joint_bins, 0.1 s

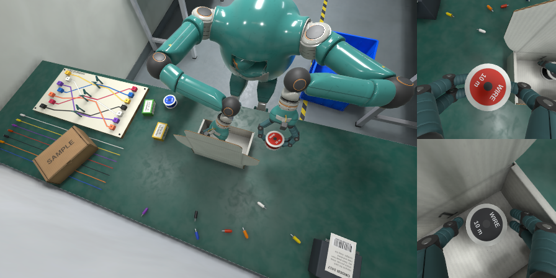R joints 127 40 -93 101 -108 89 29, 560 -47 27, 43 -25 -87, -49 -87 1, 83, tips 0 -50 146, 12 49 147, -12 49 146. L joints 106 78 -50 130 -103 95 -15, 508 195 146, 50 1 -87, 0 -100 -1, 51, tips 0 36 135, 12 -32 132, -12 -30 131. Torso joints 346. Base. Camera 814 133 824, -33 -24 -91, -35 93 -12

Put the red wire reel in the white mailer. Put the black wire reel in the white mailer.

130 129 130 129 130 130 127 169 128 128 128 128 128 128 128 128 128 128 128 128 128 128 128 128 72 128 128 128 128 128 128 128 128 128 128 128 128 128
